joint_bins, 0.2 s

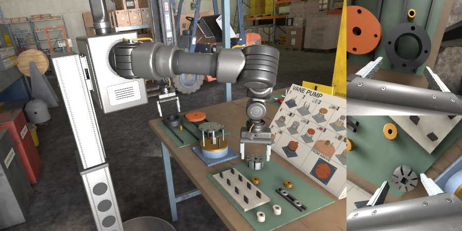R joints 85 51 -115 99 -62 -8 92, 469 -396 40, 0 0 -100, -70 71 0, 84. L joints 84 48 -115 120 -53 -11 60, 401 248 62, -2 -25 -97, -99 10 -1, 110. Torso joints 836. Base. Camera -148 -1005 575, 39 85 -37, 89 -45 -11

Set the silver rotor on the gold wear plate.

125 127 128 126 130 126 127 195 128 128 128 128 128 128 128 255 128 128 128 128
